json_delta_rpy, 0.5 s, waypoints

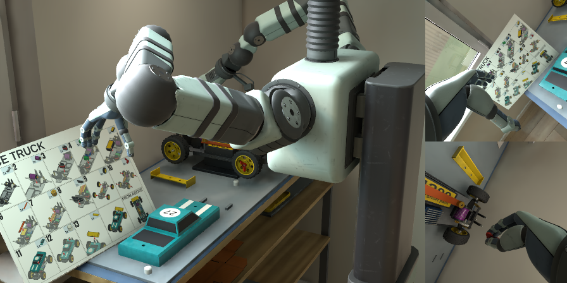R 550 -404 234, 39 -62 -68, 70 68 -22, 5, tips 12 29 105, 20 45 106, 5 47 105, -8 36 47. L 403 256 314, 0 1 -100, -98 17 1, 81, tips 13 16 99, 17 -95 101, 4 -96 102, -11 -96 99. Base. Camera -375 1210 772, 46 -82 -35, -87 -49 -1

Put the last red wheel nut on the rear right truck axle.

{"right": {"position": {"x": 91.7, "y": 44.3, "z": -16.3}, "rotation": {"roll": -13.6, "pitch": -20.1, "yaw": -9.4}, "grip": 0.00, "thumb": {"thumb_x": 2.0, "thumb_y": 14.2, "thumb_z": -4.5}, "index": {"index_x": -1.7, "index_y": -7.0, "index_z": -2.6}, "middle": {"middle_x": -0.1, "middle_y": -5.7, "middle_z": -2.6}, "ring": {"ring_x": 0.0, "ring_y": 0.0, "ring_z": -0.1}}, "left": {"position": {"x": 0.5, "y": 0.1, "z": -0.2}, "rotation": {"roll": 0.1, "pitch": 0.0, "yaw": 0.0}, "thumb": {"thumb_x": 0.0, "thumb_y": 0.2, "thumb_z": -0.1}, "index": {"index_x": 0.1, "index_y": -0.4, "index_z": -0.4}, "middle": {"middle_x": -0.2, "middle_y": -0.6, "middle_z": -0.5}, "ring": {"ring_x": 0.1, "ring_y": -0.2, "ring_z": 0.6}}, "base": {"forward": 0.0, "left": -0.1, "turn_left": 0.0}}
